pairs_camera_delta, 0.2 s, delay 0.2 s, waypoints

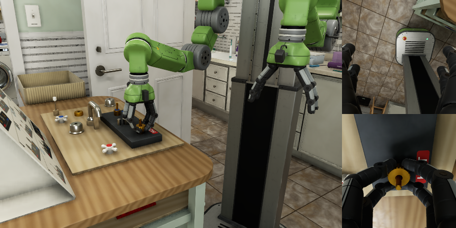R -100 43 913, -1 94 34, 86 -16 48, 7, tips 19 -11 145, 18 12 145, -18 12 145, -18 -12 145. L 285 -34 714, -1 94 34, -79 -21 57, 126, tips 18 74 147, 18 -74 147, -18 -74 147, -18 74 147. Base. Camera 406, 1 -94 -34

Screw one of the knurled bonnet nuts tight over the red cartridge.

R: position x=+0 y=+1 z=+1 rotation rx=-0.5 ry=+50.1 rz=+18.0 grip=-7 thumb thumb_x=-1 thumb_y=+11 thumb_z=-5 index index_x=+0 index_y=-20 index_z=-9 middle middle_x=+0 middle_y=-21 middle_z=-10 ring ring_x=+0 ring_y=+20 ring_z=-9 | L: position x=+0 y=+0 z=+0 | base forward=+0 left=+0 turn_left=+0.0
